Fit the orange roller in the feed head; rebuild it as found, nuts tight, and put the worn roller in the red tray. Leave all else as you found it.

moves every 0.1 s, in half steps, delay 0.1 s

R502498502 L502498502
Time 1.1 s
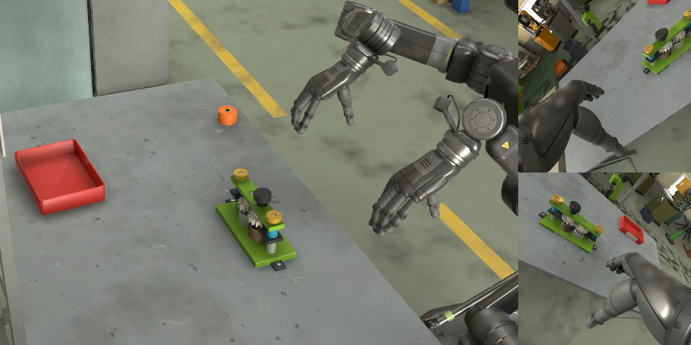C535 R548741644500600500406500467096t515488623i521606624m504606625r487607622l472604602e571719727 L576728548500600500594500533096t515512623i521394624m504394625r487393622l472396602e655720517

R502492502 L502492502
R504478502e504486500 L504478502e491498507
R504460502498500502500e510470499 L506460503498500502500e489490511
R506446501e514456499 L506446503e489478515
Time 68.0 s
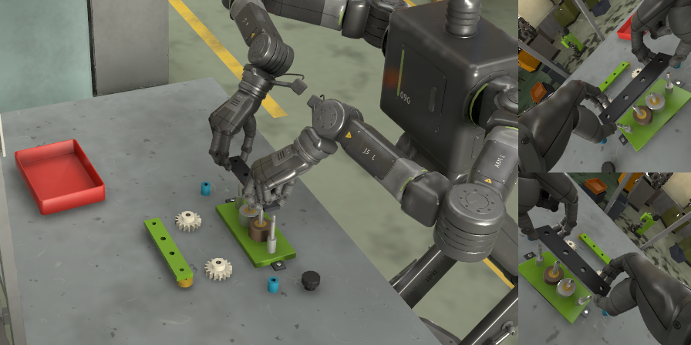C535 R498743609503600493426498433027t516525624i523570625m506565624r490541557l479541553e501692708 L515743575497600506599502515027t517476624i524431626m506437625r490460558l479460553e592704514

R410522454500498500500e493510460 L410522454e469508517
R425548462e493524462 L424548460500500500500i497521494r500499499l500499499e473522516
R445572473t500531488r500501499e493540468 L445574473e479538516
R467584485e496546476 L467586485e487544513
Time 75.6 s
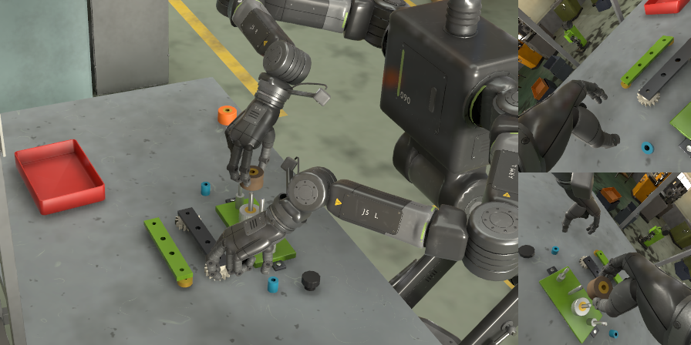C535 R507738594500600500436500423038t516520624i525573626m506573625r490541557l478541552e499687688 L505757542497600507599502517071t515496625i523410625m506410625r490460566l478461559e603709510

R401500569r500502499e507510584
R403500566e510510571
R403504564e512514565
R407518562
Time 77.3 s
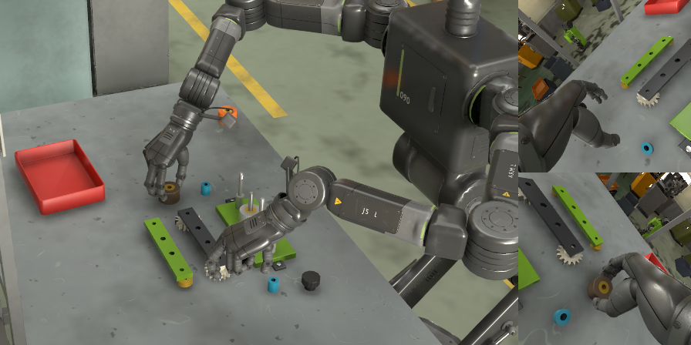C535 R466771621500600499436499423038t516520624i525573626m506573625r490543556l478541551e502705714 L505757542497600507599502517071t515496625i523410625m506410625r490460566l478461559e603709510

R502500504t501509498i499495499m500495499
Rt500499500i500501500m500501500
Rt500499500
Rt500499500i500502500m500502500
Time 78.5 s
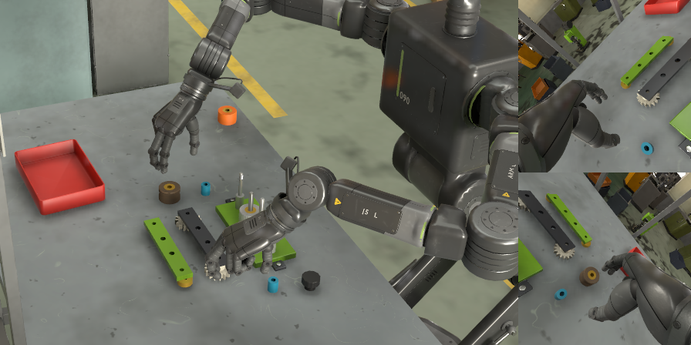C535 R470758634500600500430500428078t515501624i524593626m506594625r490540563l479539556e507700725 L505757542497600507599502517071t515496625i523410625m506410625r490460566l478461559e603709510

R535500605500520500500l500500502
R535500605502520498500l500500502
R537500605502518498500t500501500
R537498605500518500500
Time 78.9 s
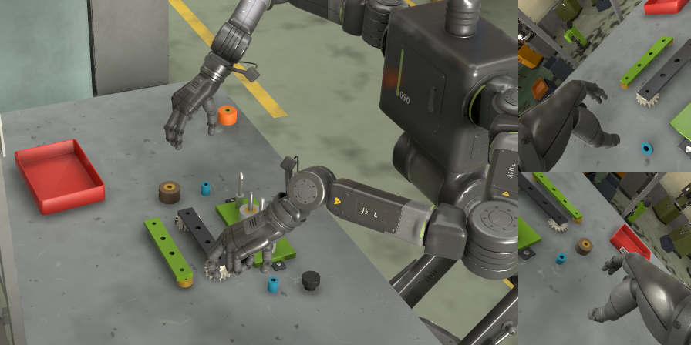C535 R478758656500600500421500439079t515500624i524593626m506594625r490540566l478539559e520701743 L505757542497600507599502517071t515496625i523410625m506410625r490460566l478461559e603709510

R537498605500520500500
R537498605500520500500
R537498605502520498500
R535498605502518498500e607502553
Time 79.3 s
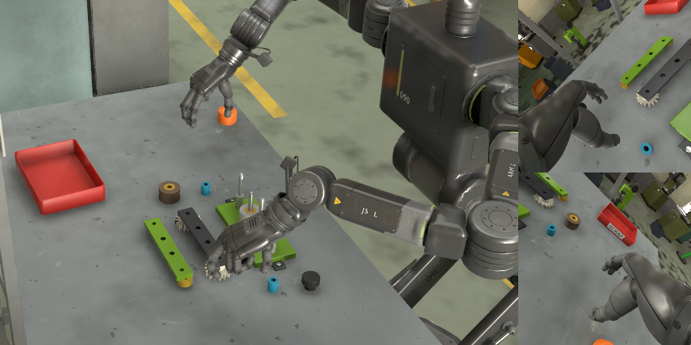C535 R485758678499600499413499451078t515500624i524593626m506594625r490540566l478539559e539700759 L505757542497600507599502517071t515496625i523410625m506410625r490460566l478461559e603709510

R535498603502518500500e612506543
R535504599500520500500
R532512588500518500500
R521526558
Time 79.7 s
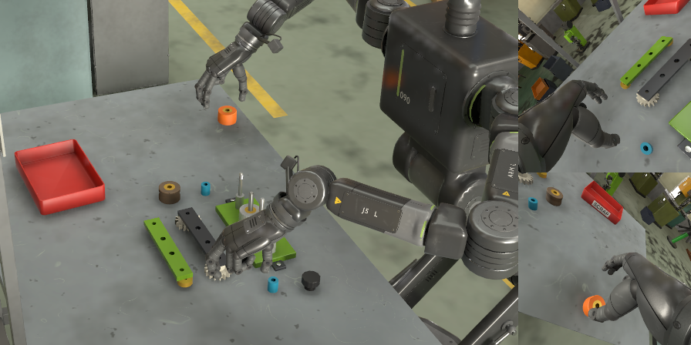C535 R492759699500600499407500463078t515500624i524593626m506594625r490540566l478539559e562701768 L505757542497600506599502517071t515496625i523410625m506410625r490460566l478461559e603709510

R510536527500504500500
R503528508
hold
R498500498502500500500
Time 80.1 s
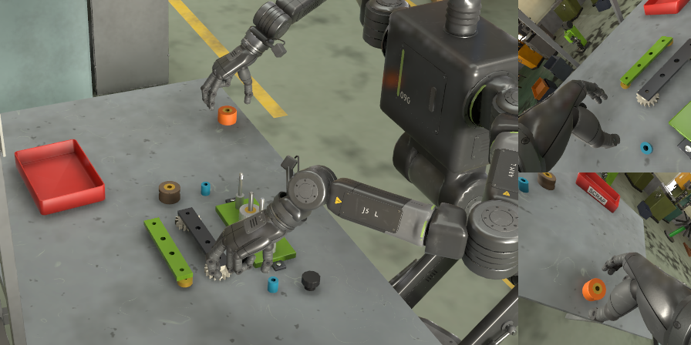C535 R495765705500600499406500466078t515500624i524593626m506594625r490540566l478539559e571700769 L505757542497600506599502517071t515496625i523410625m506410625r490460566l478461559e603709510

hold
hold
R500510498t500506500i500496500m500495500
R498524496t500511500i500490500m500489500
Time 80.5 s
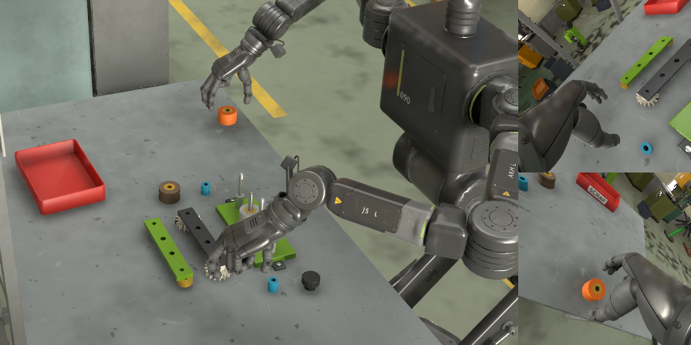C535 R494765705500600500406500466078t515501624i524593626m506593625r490540566l478539559e570700769 L505757542497600506599502517071t515496625i523410625m506410625r490460566l478461559e603709510

R498532496t500512500i500489500m500488500
R500530498t499511500i500490500m500488500
R502518498t499511500i500489500m500488500
Rt500510500i500488500m500488500e498508498
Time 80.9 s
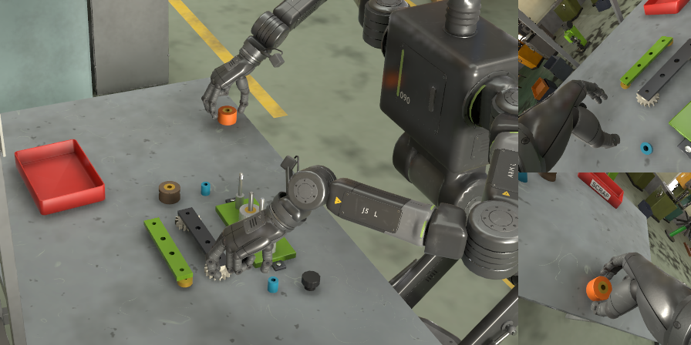C535 R494771704500600500406500466050t515515624i524580626m506579626r490540566l478539559e568700769 L505757542497600506599502517071t515496625i523410625m506410625r490460566l478461559e603709510

Rt500509500i500487500m500489500
Rt501504499i499498499m500497499
Rt502520496i499494498m500493497r500500498l501500498
R500494500t503533490i498488496m499488494r500500497
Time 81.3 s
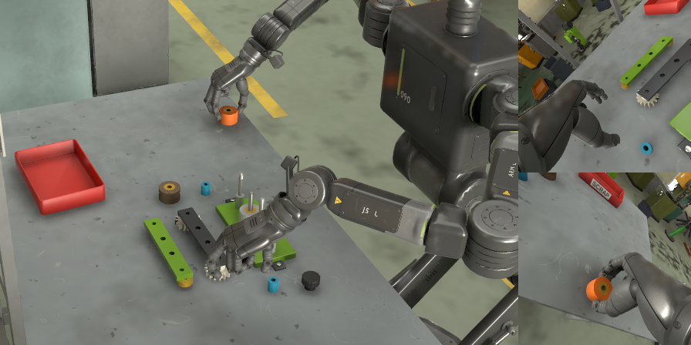C535 R494771704500600500406500466040t515516625i524572626m507572626r490540566l478539559e567701769 L505757542497600506599502517071t515496625i523410625m506410625r490460566l478461559e603709510

R500470500t503535489i498484496m499484494l501501497
R500442498t503536488i498480495m499481493r500500497
R501412492r500500497l500500498
R504394482r500500497l500500498e508506501
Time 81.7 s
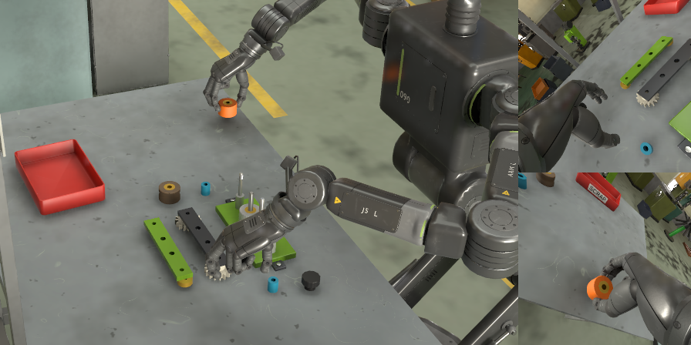C535 R494766704500600500406500466038t515520624i524573625m506573625r490540563l479540556e569700769 L505757542497600506599502517071t515496625i523410625m506410625r490460566l478461559e603709510

R509394461r500500497l500500498
R513406439500498500500
R515430416500490500500t502536488r500501497l500501498
R518454400500482498500
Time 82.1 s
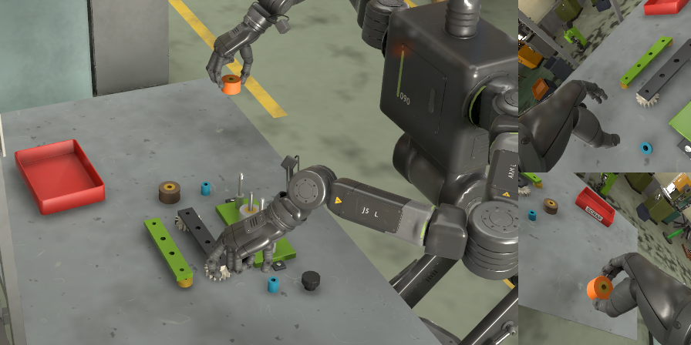C535 R496744695499600500406499465038t515520624i524573625m506572625r490540559l479540553e566701769 L505757543497600506599502517071t515496625i523410625m506410625r490460566l478461559e603709510

R519478390500480498500
R520492386500482500500r499501499l500501499
R522498386500484500500
R524498386500484500500e384488430
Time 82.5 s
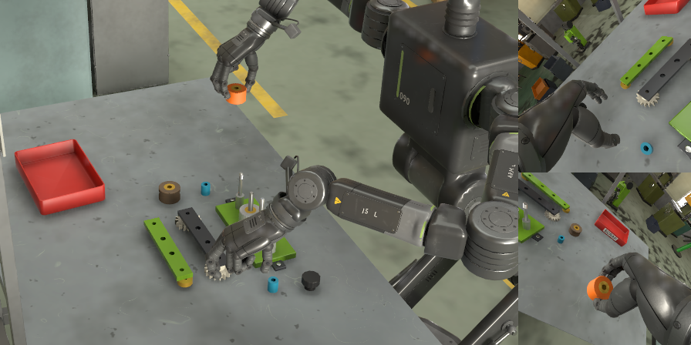C535 R499740673500600500412500453038t514520624i524573625m506572625r490542557l478541552e545700762 L505757542497600506599502517071t515496625i523410625m506410625r490460566l478461559e603709510

R522496386500484500500r500501499e386482415
R523496388498484500500e398484406
R523498388500486500500e403486398
R525498388500486500500
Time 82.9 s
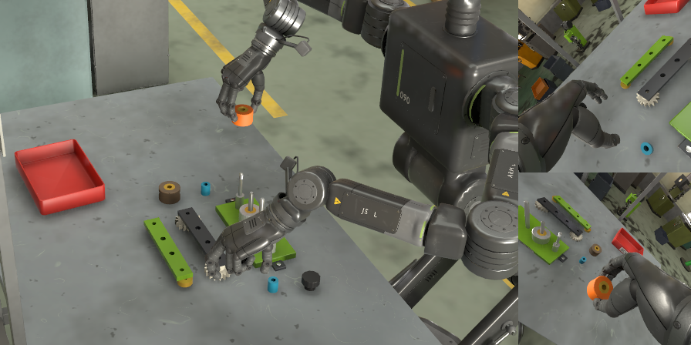C535 R503740650501600500417500444038t514520624i524573625m506572625r490542556l478542551e522697746 L505757542497600506599502517071t515496625i523410625m506410625r490460566l478461559e603709510

R523496388498486502500
R525498388498484500500
R525496390498484500500e452492380
R525496390500484500500e460492383
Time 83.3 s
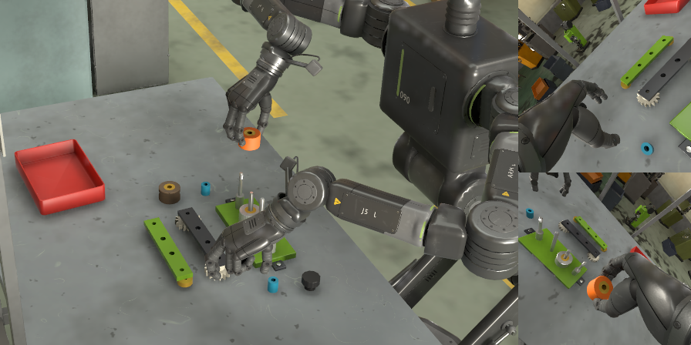C535 R508740626500600500424500435038t514520624i524573625m506572625r490542556l478542551e506696722 L505757542497600506599502517071t515496625i523410625m506410625r490460566l478461559e603709510

R523496390500484500500e470494386
R523498390498484500500e482496383
R523496392498484502500e489496393
R522498402498484502500e496500404
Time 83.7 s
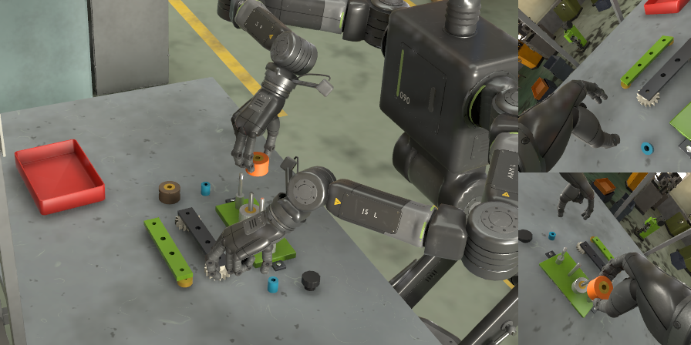C535 R511740606501600500430501428038t514520624i524573625m506572625r490542556l478542551e499694698 L505757542497600507599502517071t515496625i523410625m506410625r490460566l478461559e603709510

R518510424498488500500e502506424
R510518451
R504512480
R502504496
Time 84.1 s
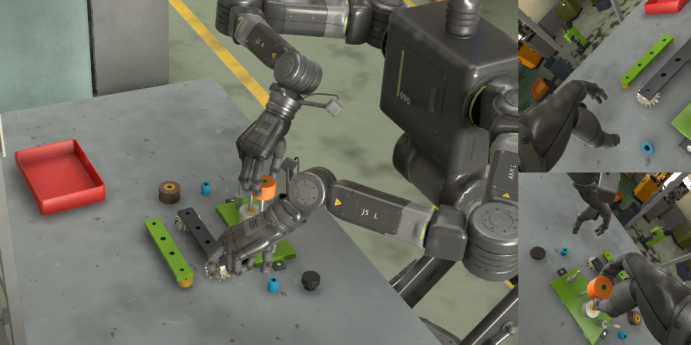C535 R514743589500600500437500423038t514520624i524573625m506572625r490542556l478542551e498695682 L505757542497600507599502517071t515496625i523410625m506410625r490460566l478461559e603709510

hold
hold
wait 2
R500496504
hold
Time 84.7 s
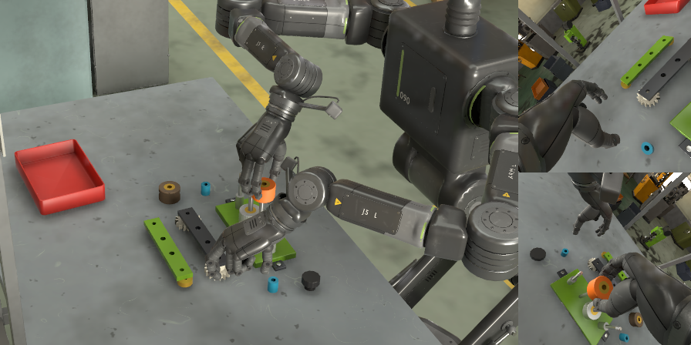C535 R514743588500600500437500423038t514520624i524573625m506572625r490542556l478542551e498695681 L505757542497600507599502517071t515496625i523410625m506410625r490460566l478461559e603709510

R500496504
hold
hold
R500506504
R500516504
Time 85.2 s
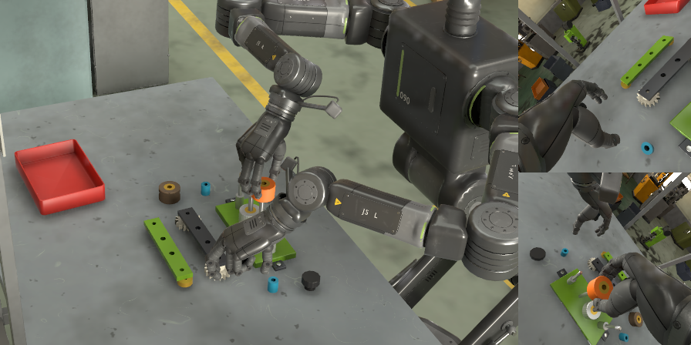C535 R514743589500600500437500423038t514520624i524573625m506572625r490542556l478542551e498695681 L505757542497600507599502517071t515496625i523410625m506410625r490460566l478461559e603709510

R502528504
R502534502
R502548502
R500560504
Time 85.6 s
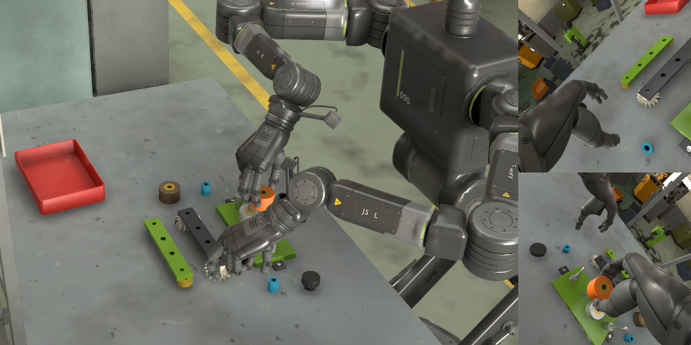C535 R514750589500600500437500423038t514520624i524573625m506572625r490542556l478542551e498699681 L505757542497600507599502517071t515496625i523410625m506410625r490460566l478461559e603709510

R502568504
R502566504e504536496
R502556504e502526500
R502540504
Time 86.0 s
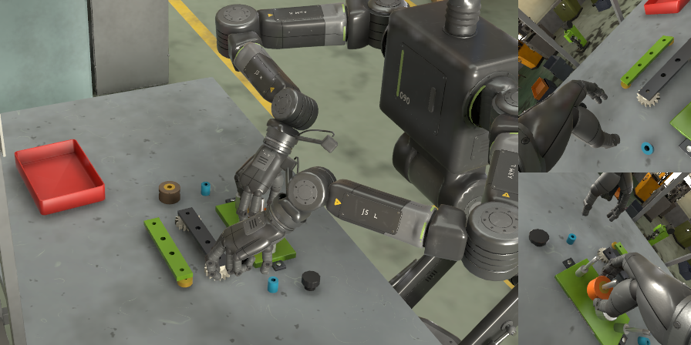C535 R514764589500600500436500423038t514520624i524573626m506572625r490542556l478542551e499707681 L505757542497600507599502517071t515496625i523410625m506410625r490460566l478461559e603709510

R502522504
hold
hold
hold
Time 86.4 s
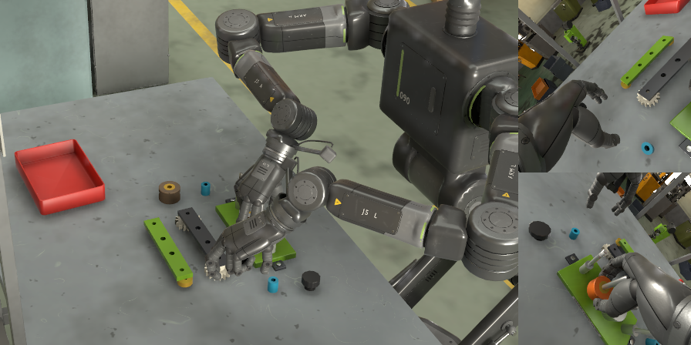C535 R514768589500600500436500423038t514520624i524573626m506573625r490542556l478542551e499710681 L505757542497600507599502517071t515496625i523410625m506410625r490460566l478461559e603709510

Rt502519496i498490498m500490497
R500496504t500499500i500499500m500499500
Ri500501500m500501500
Rt500499500i500501500m500501500
R500494502t500499500i500502500m500501500
R500488502t500498500i500502500m500502500
R500464502t500493499i500507499m500508499r500500503l501498502
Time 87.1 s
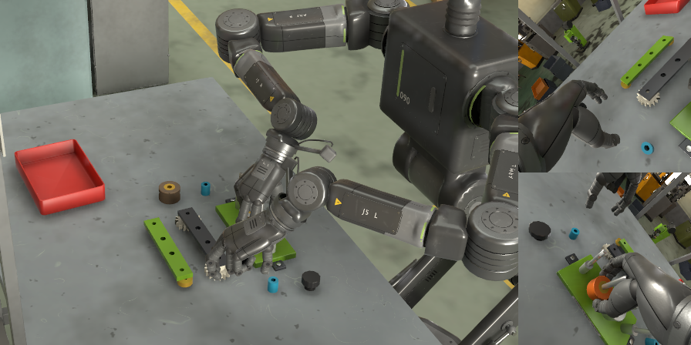C535 R514768589500600500436500423043t514517625i524576626m506575626r490542556l478542551e499710681 L505757542497600507599502517071t515496625i523410625m506410625r490460566l478461559e603709510

R502438502t501489500i500512500m500513500r500499504l501498503 L499498506
R502408502t501488500i500512500m500513500r500497504l501498504 L492496523
R496394504m500507500r500499505l500499505e498436502 L482498544
R463408511500504498500r500499505 L470498567
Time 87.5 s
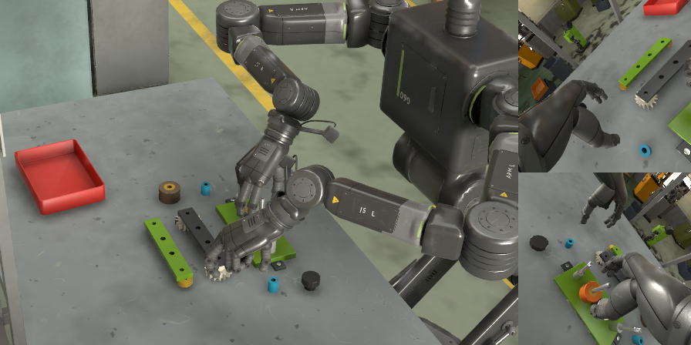C535 R515757589500600500436500423065t515507624i524587626m506587626r490541560l479540554e498704681 L504757543497600507599502517071t515496625i523410625m506410625r490460566l478461559e602709511

R428438522498508498500t500499500r500500504l500500503 L461500582
R400470529496510496500 L459508586e433508534
R390492531494510497500r500500501l500500501 L462520577e439510535
R390516531494512497500r500500501 L478530548e462514525
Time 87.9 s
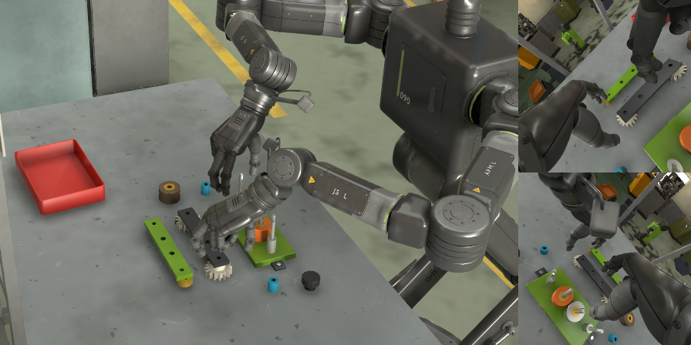C535 R499743593502600498432500426071t515503624i524590626m506590625r490540565l478539559e498696689 L496759560497600507599502516071t515496625i523410625m506410625r490460566l478461559e590710516

R398536529494512497500 L494536521
R420564523496508498500l501500501 L502524504
R445584517498504500500
R473582508
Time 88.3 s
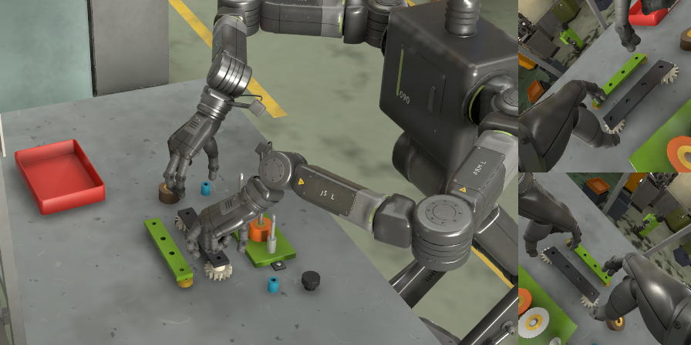C535 R481750598504600494428499431071t515503624i524590626m506590625r490540566l478539559e499702697 L494764565497600506599502517071t515496625i523410625m506410625r490460566l478461559e585713520

R490566505e502528498
R502534500
R504510500
hold
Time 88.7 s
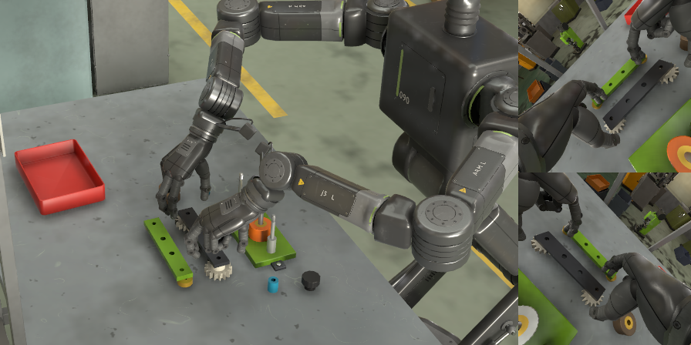C535 R477764599504600494427499431071t515503624i524590626m506590625r490540566l479539560e499708698 L494765565497600507599502517071t515496625i523410625m506410625r490460566l478461559e585714520

hold
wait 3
L502498498
R502498498
hold
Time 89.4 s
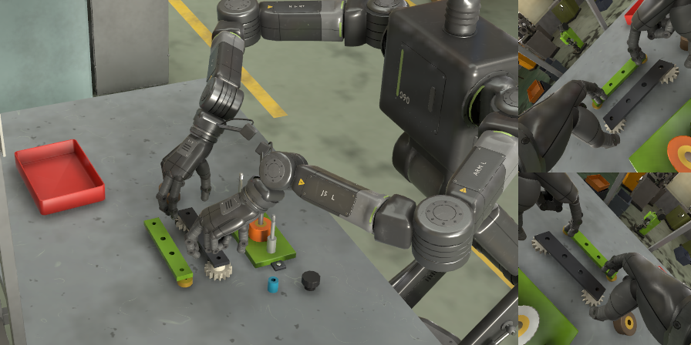C535 R477764599504600494427498431071t515503624i524590626m506590625r490540566l479539560e499708698 L494764565497600507599502516071t515496625i523410625m506410625r490460566l478461559e585714520

hold
hold
R502508502t500503500i499498500m501497500 L502508502t500498500i500504500m500503500
R502518502t500508500i499492500m501492500 L502518502t500492500i500509500m500508500
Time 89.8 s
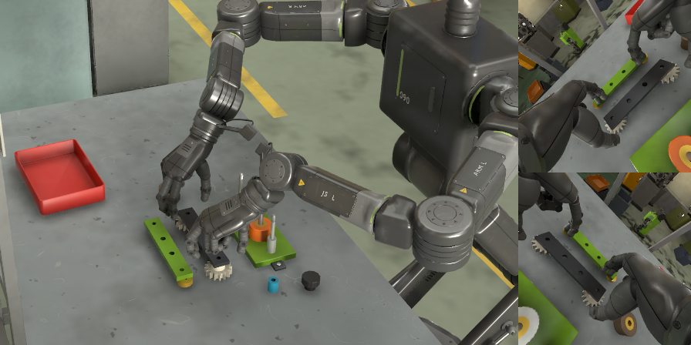C535 R477764599504600494427498431071t515503624i524590626m506590625r490540566l479539560e499708698 L494765564497600507599502517071t515496625i523410625m506410625r490460566l478461559e585714520

R502524500t500512500i500489500m500488500 L502524502t500489500i500513500m500512500
R502522500t500511500i500489500m500488500 L502522502t500489500i500512500m500512500
R502514500t500511500i500488500m500488500 L502514502t500490500i500512500m500512500
Rt500510500i500488500m500487500 Lt500490500i500512500m500512500
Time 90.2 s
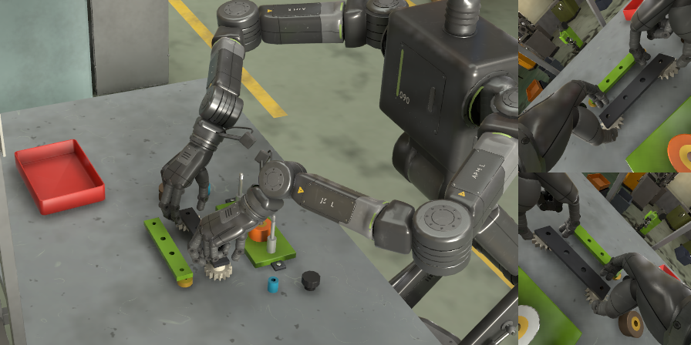C535 R477769599504600494427499431049t515514624i524579626m506578626r490540566l479539560e499711697 L494769564497600507599502517049t515486625i523423625m506422625r490460566l478461559e585716520

Rt500509500i500487500m500487500 Lt500490500i500512500m500512500
Rt500510500i500499500m500494500 Li500498500m500505500
Rt500501499i500497499m500499499 Lt500502500m500505500
Rt501513496i499491497m500495497r500500498l500500499 Lt501487497i499510498m500505498r500500499l500500499
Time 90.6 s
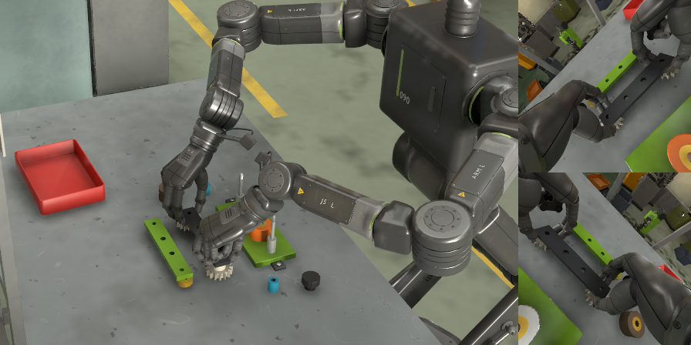C535 R477769599504600494427498431031t515522625i524571626m507565626r490540566l479539560e499711697 L494770565497600506599502517032t515479625i524430626m506435626r490460566l478461559e585716520

R502498500500498500500t502524492i498483495m499488494r500500497l500500497 L502498500t502475492i499517496m499512494r500500497l501499498
R502492500t503534488i498481494m499485493l501500497 L502494500t503464487i498520494m499515492l501499497
R502468502m499486494r500500497 L502468502m499514493r500500497
R502438502i498481494r500500497l501501497 L504438502500500500500i497520494m499514494r500500497l501500498
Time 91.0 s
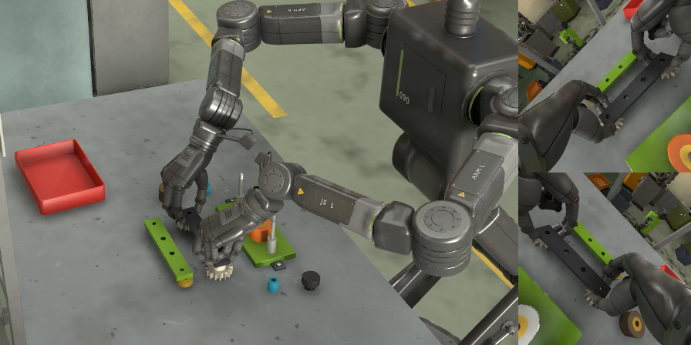C535 R477769599504600494428499431028t516523624i524569625m506563624r490540563l479539557e499711697 L494769564497600507599502517028t516477624i524432626m506437625r490460563l479460557e585716520

R510406505t501533488 L510408505l500500498e501452490
R523394512r500500497l500500498 L525394512i498520494r500500497l500500498e503446490
R550402526500500500500r500500497l500500498 L550404526e515452485
R577428538500502500500 L573430538500502500500t501466487m500515493r500499497l500499498e525466482
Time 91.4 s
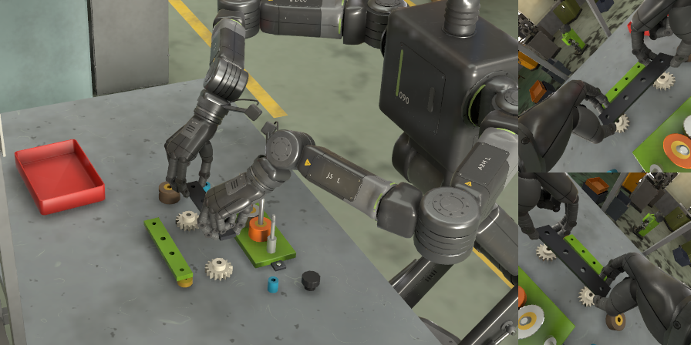C535 R480751600504600494428498431027t517524624i524569625m506564624r490540560l479540554e499704699 L498751566497600507598502517027t517477624i523432626m505437625r490460560l479460554e586708518

R594460548e507476538 L590460546500504500500
R598484548500502500500r500501498l500501498e507486534 L594482548
R580506539 L577506538t500466487r500499498l500499498
R552520526 L550520526
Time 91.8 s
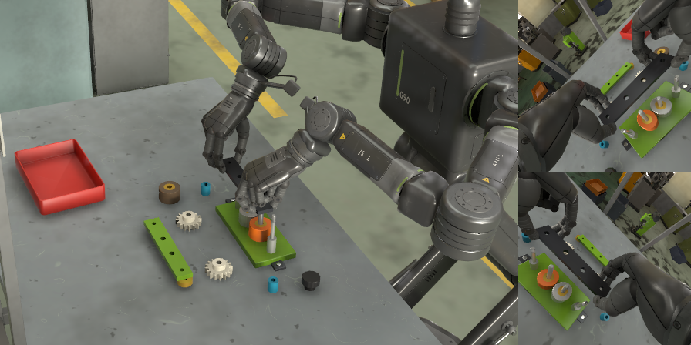C535 R499744609503600493426498433027t517524624i524569625m506563624r490540557l479540552e500698707 L515744575496600506599503516027t517477624i524432626m506437625r490459558l478459553e592703515

R525518512t500532488r499502499l500501499 L525518514
L508508505500502498500r500499499
R502498502 L502498502500504498500
R504496502
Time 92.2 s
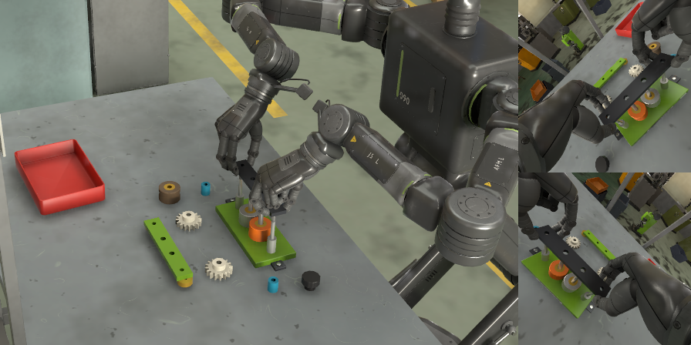C535 R503747611503600494426498433027t516524624i524569625m506564624r490542556l478542551e501700709 L520747577497600507599502516027t517477624i524432626m506437625r490458556l478458551e593705514

Lt499466488
hold
hold
R500502498 L500502500
R498508498500498500500 L498508498
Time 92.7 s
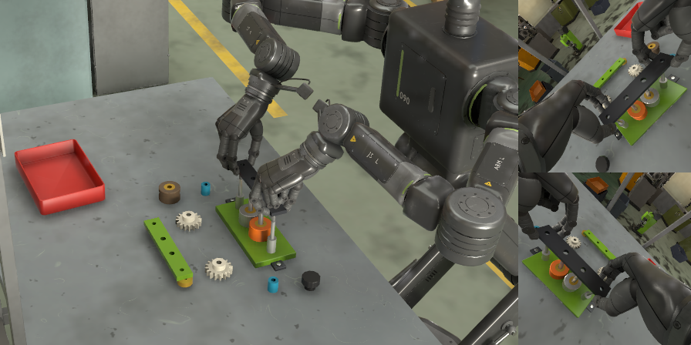C535 R504747611504600494426498433027t516524624i524569625m506564624r490542556l478542551e501700709 L520747577498600507599501515027t517477624i524432626m506437625r490457556l478458551e593705514

R498512498 L500512500
R500510500t499532488r500501500 L502512500
R502510502 L502512502t498466487m500514494
R502510502 L502512502
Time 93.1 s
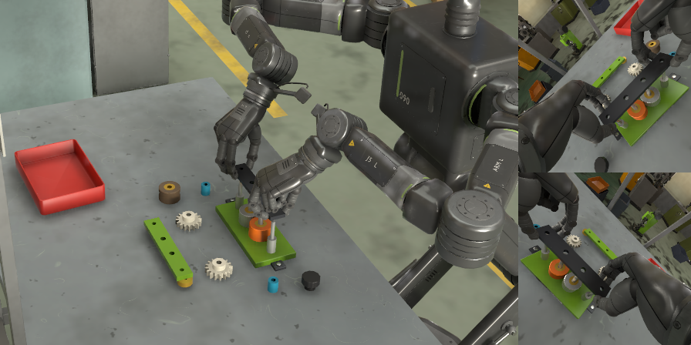C535 R503750611504600494426499432027t516524624i524569625m506564624r490543556l478542551e501701708 L519750577498600507599501515027t517477625i524432626m506437625r490457556l478458551e593707514

R502506502
hold
R502498500
hold
hold
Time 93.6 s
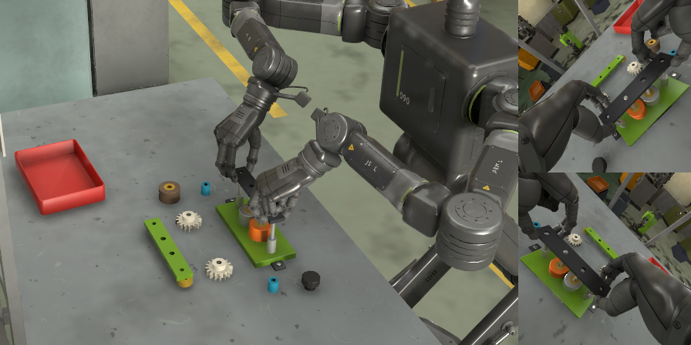C535 R503751611504600494426498433027t516524624i524569625m506564624r490543556l478542551e501702708 L519752577497600507599502515027t516477624i524432626m507437625r490457556l478458551e593708514

R502504500 L502504500
R502510500 L502510500
R502512502 L502514500
R502510502t498532488m500487495 L502512502t497466488
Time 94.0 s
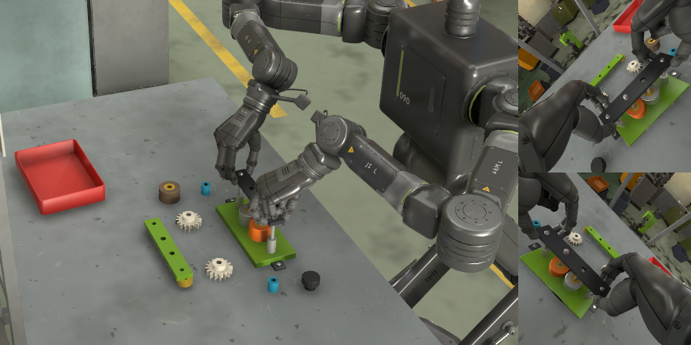C535 R503753611504600494426499433027t516524624i524569625m506564624r490543556l478542551e501703708 L519753577498600507599501515027t517477624i524432626m507437625r490457556l478458551e594708514

L502506502
R502504502
hold
hold
R502494502 L502486500
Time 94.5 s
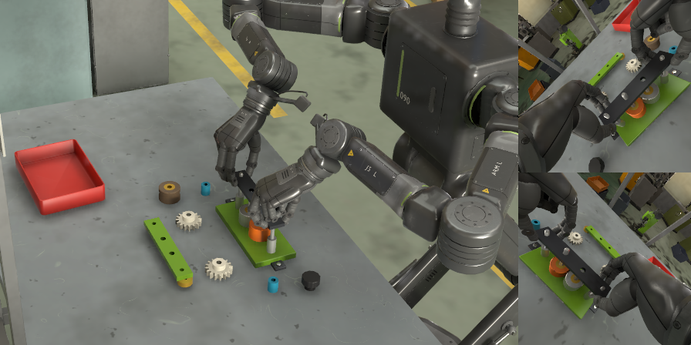C535 R503754611503600494426498433027t516524624i524569625m507564625r490543556l478542551e501704708 L519755577497600507599502515028t516477625i524432626m507437625r490457556l478458551e594710514

R502484502 L502478500
R502484500 L502480502
hold
hold
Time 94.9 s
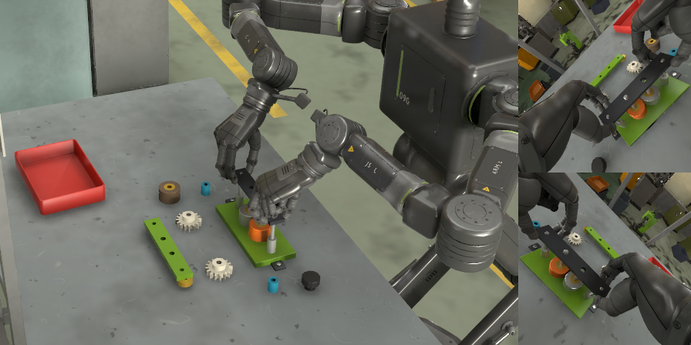C535 R503752611504600494426499433027t516524624i524569625m507564625r490543556l478542551e501703708 L519752577498600507599501515028t516477625i524432626m507437625r490457556l478458551e594708514

hold
R502500502 L500502500498504500500
R502504502500500500500 L500506500t496466487m499513494
R502510502 L502510502
R502510500 L502510502
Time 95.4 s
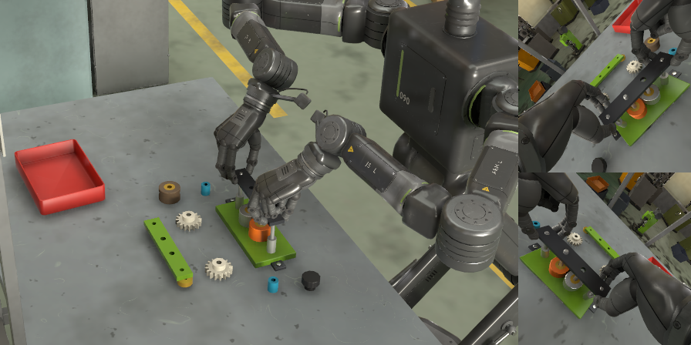C535 R503753611504600494426498433027t516524624i524569625m507564625r490543556l478542551e501703708 L519753577498600506599502515028t516477625i524432626m507437625r490457556l478458551e593709514

R502506500
hold
hold
hold
